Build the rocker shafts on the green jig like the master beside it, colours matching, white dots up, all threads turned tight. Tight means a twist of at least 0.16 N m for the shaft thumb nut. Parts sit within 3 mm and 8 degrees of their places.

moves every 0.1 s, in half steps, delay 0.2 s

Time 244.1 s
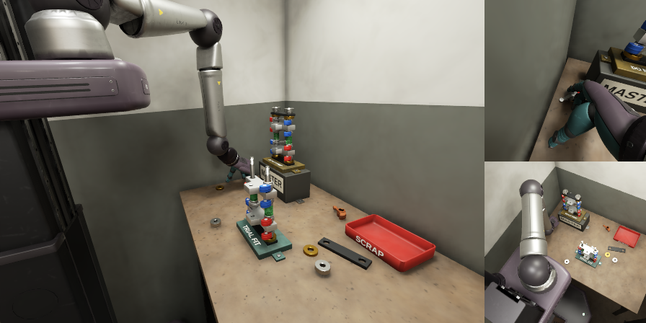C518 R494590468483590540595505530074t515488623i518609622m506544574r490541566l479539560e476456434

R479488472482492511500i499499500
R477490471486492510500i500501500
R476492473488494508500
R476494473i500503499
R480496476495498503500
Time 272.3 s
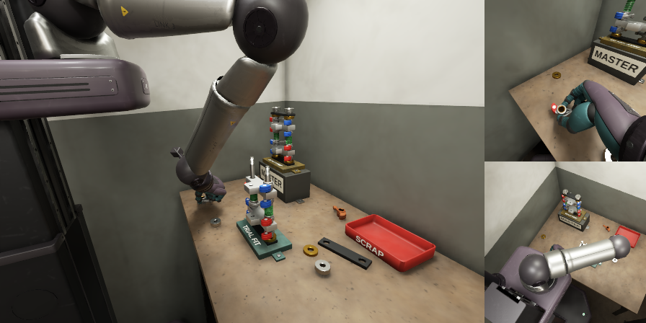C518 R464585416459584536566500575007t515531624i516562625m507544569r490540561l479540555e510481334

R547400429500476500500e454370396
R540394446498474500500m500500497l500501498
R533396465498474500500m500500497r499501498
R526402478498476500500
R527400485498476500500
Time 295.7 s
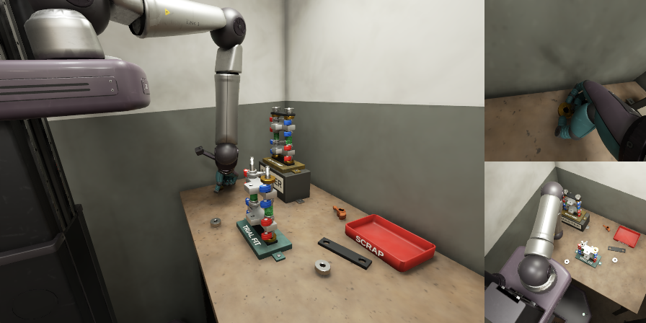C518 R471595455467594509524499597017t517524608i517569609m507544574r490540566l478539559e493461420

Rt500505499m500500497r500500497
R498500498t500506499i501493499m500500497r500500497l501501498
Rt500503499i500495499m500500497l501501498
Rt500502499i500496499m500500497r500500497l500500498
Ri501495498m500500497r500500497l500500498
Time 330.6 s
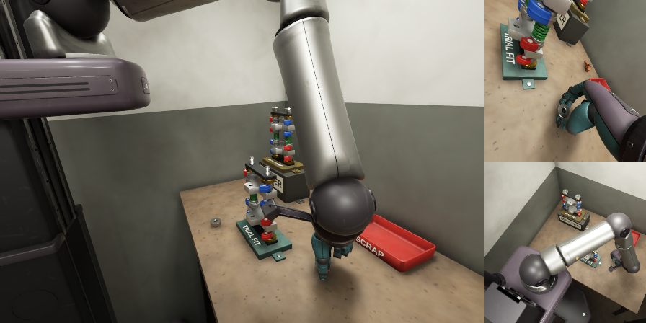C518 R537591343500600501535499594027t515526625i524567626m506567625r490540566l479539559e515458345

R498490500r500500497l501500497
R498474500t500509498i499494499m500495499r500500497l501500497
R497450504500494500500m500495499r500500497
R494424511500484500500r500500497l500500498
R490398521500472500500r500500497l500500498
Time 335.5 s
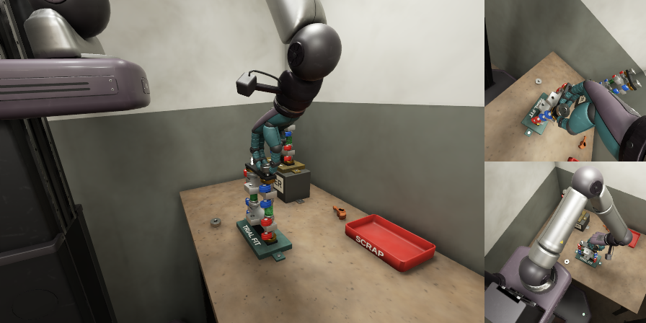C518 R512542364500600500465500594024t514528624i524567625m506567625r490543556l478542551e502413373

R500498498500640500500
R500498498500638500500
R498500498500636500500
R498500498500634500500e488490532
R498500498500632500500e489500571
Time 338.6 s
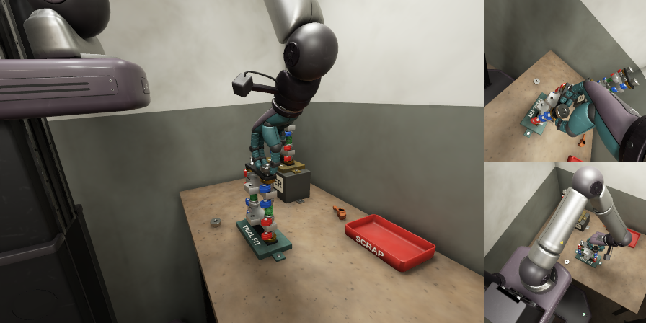C518 R512542365501600500451500587034t515522624i524571625m506571625r490542559l478541553e501413374

R498498498500440502500r500500502l500500503
Rl500500502
Rr500500502l500499502
R498500498500496500500r500500502l501500501
Rl501500501
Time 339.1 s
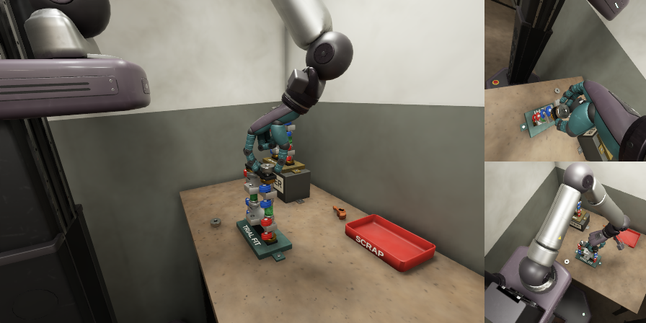C518 R512541365500600500410500545035t515522624i524572625m506571625r490541563l478540558e501416384

Rr500500502
Rr500499501
hold
R498498500500502500500t500504500i500495500m500496500
R496498497500504500500
R496498497500516500500t500504500m500496500
R498498498500534500500t500499500i500496500m500496500
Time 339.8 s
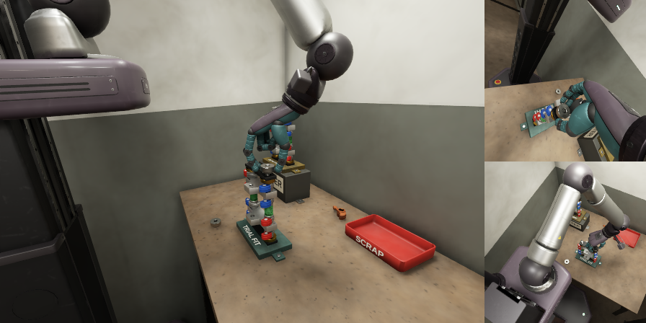C518 R512542365500600500410500543033t515523624i524571625m506571625r490540566l479539559e501416384

R498500498500560500500t500503500i500499500m500499500
R498500498500590500500t501509498i499497499m500497499r500501498l500500498
R498500498500614500500t501514497i499496499m500496498r500500497
R498498498500628500500l501500497
R498498500500634500500t502512497i499494499m499493498r500500497
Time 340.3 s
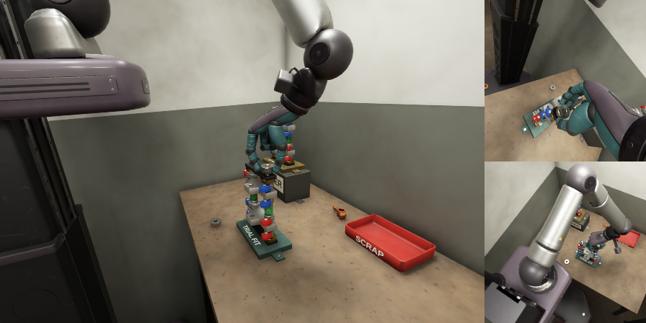C518 R511542365500600500425500567027t515525624i524566625m506567625r490540565l479539559e502415380

R500498500500636498500r500500497l501500498
R500498498500638498500l500500498
R500498498500638498500t501512497r500500497l500500498
R499498496500628500500
R499498496500606500500m500494498r499500497l500501498
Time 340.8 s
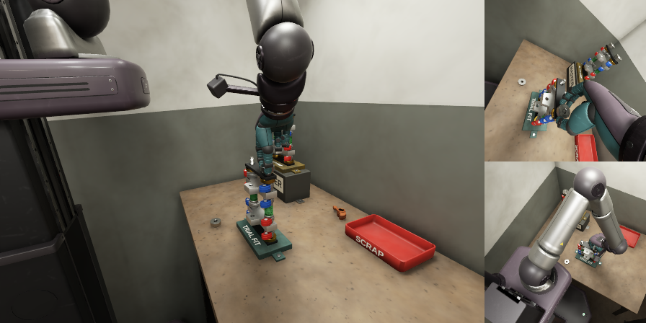C518 R511542365500600500507500600025t516526624i523565625m506566625r491540561l479539555e500410369

R499498494500578500500
R497498493500546500500
Rt500513497i499493498r500501499l500501498
R499498496t500514496m500492497
R499498496t500516496i499491497m500491497
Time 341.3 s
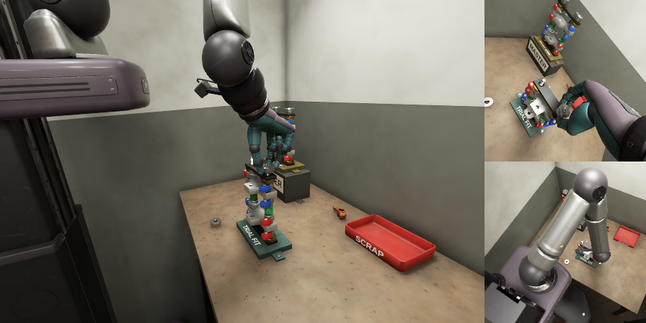C518 R511542365500600501568500573025t516527624i523566626m506567625r490540558l479540553e498406365

Ri499490497m500490496r500501499l500501499
hold
Rt500509498i499495499m500494498
R498500498498496500500t500501500i499500500m500499500r500499501l500499500
R500500498500482500500t500498500i500502500m500502500
R500500500500462500500t500496500i500504500m500504500
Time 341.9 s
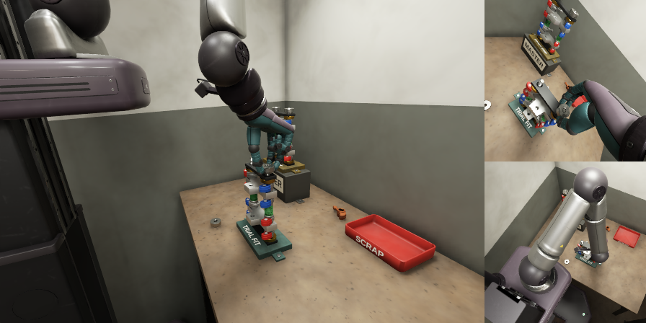C518 R511542365500600501571500570025t515527624i524566626m507568625r490542556l478542551e498406365

R500500500500434500500
R498500500500400498500
R498500498500376498500t500499500i500502500r500500503l501500501
R497500495500362500500t500499500r500500504
R497500495498356502500l500500501
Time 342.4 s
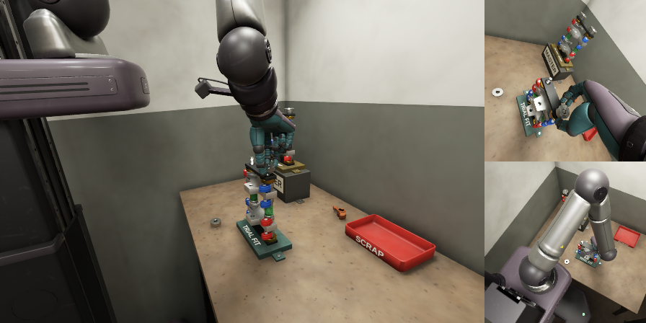C518 R512542365501600500539499592033t515523624i524571626m507572626r490540557l478541551e498407364

R495498495498352502500l500499502
R497498495498352502500r500500502l500499505
R496498497500352502500r500500503
R498498498500352502500r500501503
R498498498500352500500r500500502l500500502e485524597
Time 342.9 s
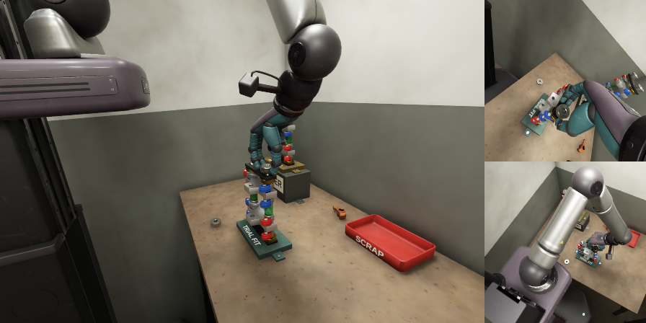C518 R511542365501600500435500576035t515522624i524572626m507572626r490540562l478540556e502414376

R498500498500362500500r500500502e473528617
R498500500498384500500l500500502e466532624
R500498500498414502500e466530608
Rr500500501l501500501
R500498498500476500500l501499501
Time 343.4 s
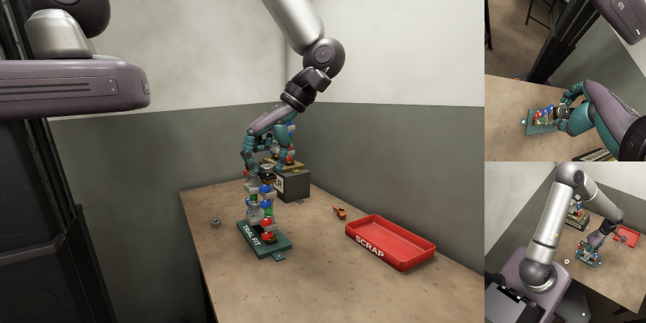C518 R511542364501600501400500504035t515522624i524572626m507572626r490541565l478540558e498418393

R498500498500492500500
hold
hold
hold
R500498498500504500500t500504500i500494500m500494500e499506506
R502496498500510500500e500510510
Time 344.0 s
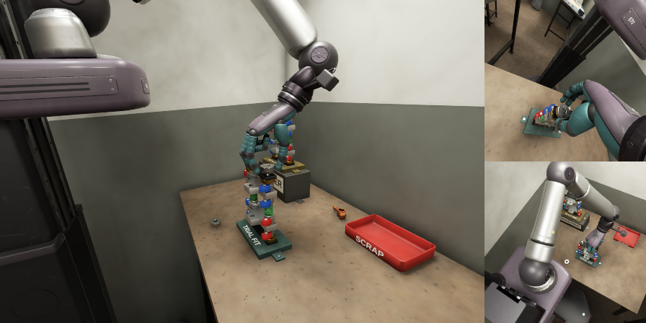C518 R511542365500600500401500488035t515522624i524572626m507572626r490540566l479539560e495420401

R502496498500528500500t500504500i500494500m500494500e505516507
R500498498500552500500t500501500i500499500m500499500
R498500498500586500500t500506499i499497499m499496498r500500499l500500499
R498500498500614500500t501512497i499494498m499494497r500500497l501500497
R498498498502634500500e533486417
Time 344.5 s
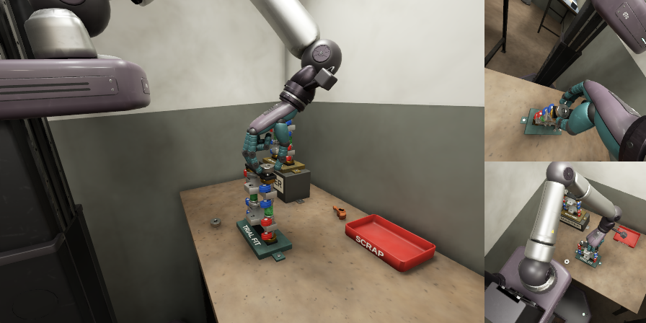C518 R512541365500600500400500501027t515525624i524567626m507567626r490540566l479539560e496422402

R500498498502642498500t502514496i499493498m500494498r500500497
R500498498502646498500t503515496i499492498m500493498r500500497l500500497
R500498498502648500500t503516495i498491497m500492497
R500498498502648500500r500500497
R500498498500648500500m500493497r499500497l500501498
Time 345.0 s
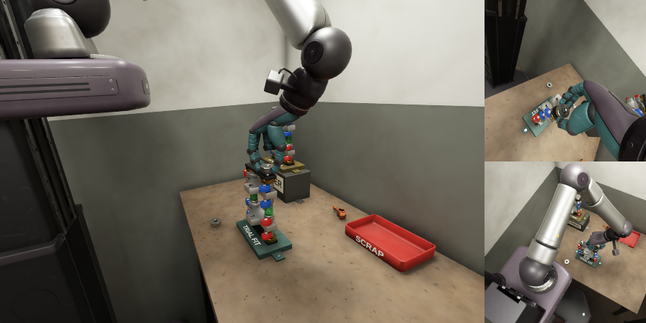C518 R512542365500600500437500578025t515527624i524566625m506566625r491540562l479539556e502420388

R500496498500648500500l501501498
R498496498500644500500t501516496i499491498r500501497l500501498
R498496498500624500500
R498496498500598500500
R498496498500564500500m500494498r499501499l500501499
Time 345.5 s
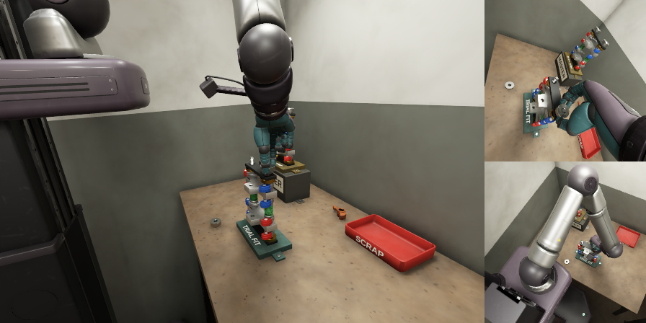C518 R512542365500600500533500594025t516526624i524566625m506565625r490540558l479540553e501413377

hold
R498498498
Rr500502499l500501499
hold
hold
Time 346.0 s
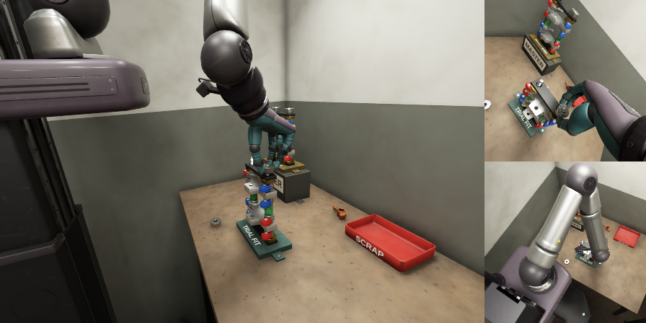C518 R512542365500600500571500570025t515526624i524566625m507566625r490542557l478541551e499410377

R498498500500496498500t501513497i499494498m500495498
R498498500500490498500t500504499i500498499m500498499
R498498500500474500500t500499500i500501500m500501500r500499500
R498498500500452500500t500497500i500503500m500503500
R498498500500422500500t500497500i500504500m500504500
R498500500500396500500
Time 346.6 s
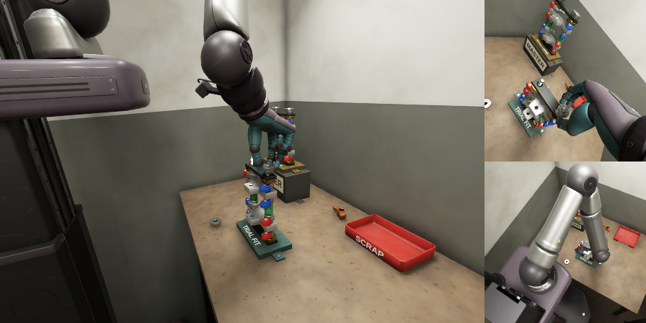C518 R512542365500600500568500574027t515525624i524567625m507566625r490543556l478542550e499410376

R498500498500380500500e515530519
R496500497500372500500t500499500
R497500495500368500500
R496498497500368500500t500501500i500501500m500501500r500499503l500499503
R497498495498368502500t500501500r500499504
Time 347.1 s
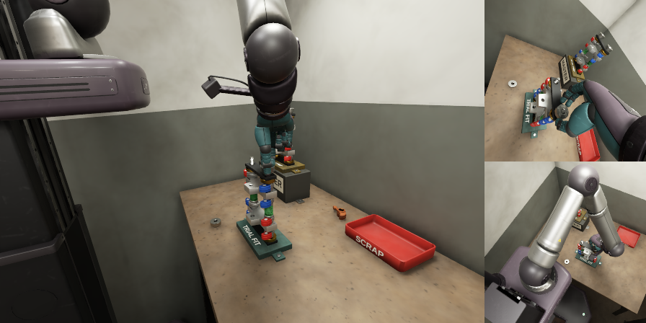C518 R512542365501600500506500600034t515522624i524571625m507570625r490542556l478542550e501414378

R496498497498368502500i499501500m500501500l501498506
R496500497498368502500r500499506l500499503
R498500498500370500500t500499500l500500503
R498498498500388500500r500499505l500500502
R500498498500412502500r500500502
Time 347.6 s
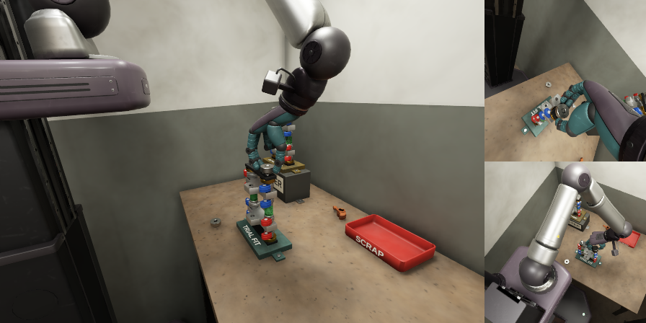C518 R512542365501600500424500565034t515522624i524572625m507571625r490541561l478540556e501419389

R500498498500444502500r500500502l501500502
hold
hold
Rl500499501
hold
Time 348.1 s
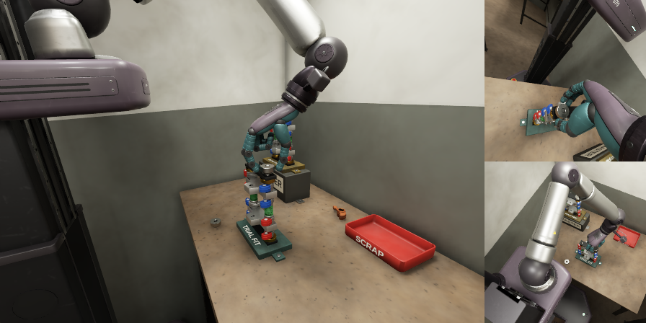C518 R512541365500600500401500514035t515522624i523572625m507571625r490540566l479540558e498421398

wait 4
R498500498
hold
hold
R498500498500502498500t500504500i500496500m500496500
R499498496500508498500
R499498496500526500500t500504500i500496500m500496500
R498498498500548500500t500503500i500496500m500495500
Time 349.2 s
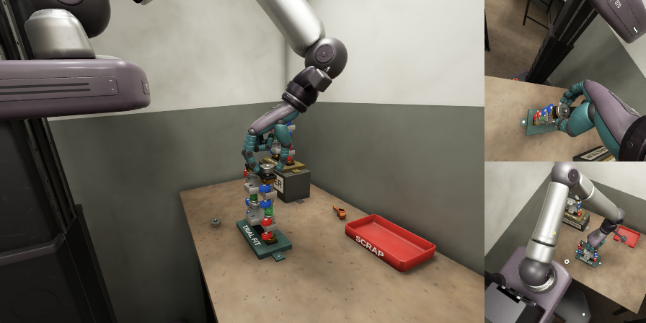C518 R512542365500600500401500513031t515523624i523570625m507569625r490540566l478539559e498421398

R498500498500578500500t500503500i500496500m499500500
R498500498500604500500t500505499i500498499m499497499r500500499
R498498498500620500500t502512497i499495498m499494497r500500497l501501498
R500498498502628500500t502515496i499494498m500492497
R498498498502632500500t502516496i499493498m500492497r500500497l501501497
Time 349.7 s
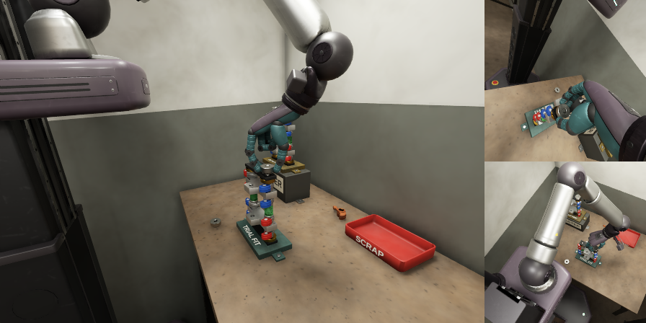C518 R512542364500600500417500555026t515526624i524567625m506568625r490540566l478539559e500421392

R498498498502632500500t502515496r500500497
R500498498500632500500t502515496i499492498m500491497r500500497l500500498
R500496500500632500500r500500497l500500498
R500496500500634498500r500500497l500500498
R500496498500630498500
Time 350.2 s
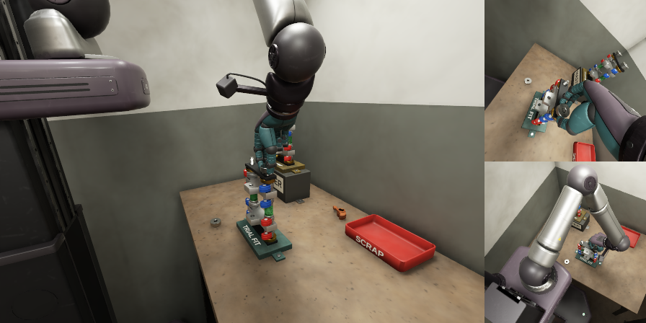C518 R512542364500600500492500600024t515527624i524566625m506567625r490540561l479540556e502416380

R498498498500612500500t501516496m500493498r500501497l500501498
R499498496500590500500t501518495l500501498
R498498498500558500500
R498498498
Rm500492497r499501499l500501499
